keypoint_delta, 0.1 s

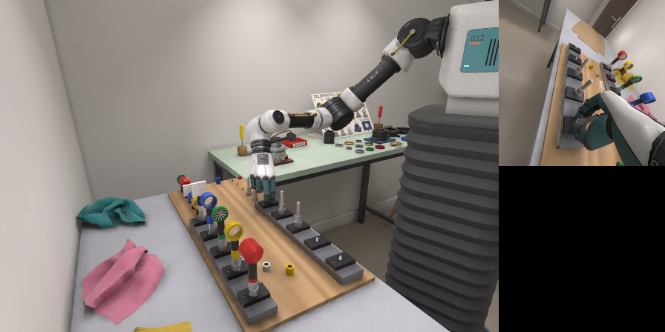R 45 396 818, 0 100 0, 3 0 -100, 14, tips 14 32 124, 24 61 125, 6 61 125, -10 40 61, -21 39 56. Base. Camera 459, -1 34 94, 100 4 0

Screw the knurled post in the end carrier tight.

R500500500508500484492500513t502513496i499492498m500493497r500500497l501500499 B500500500
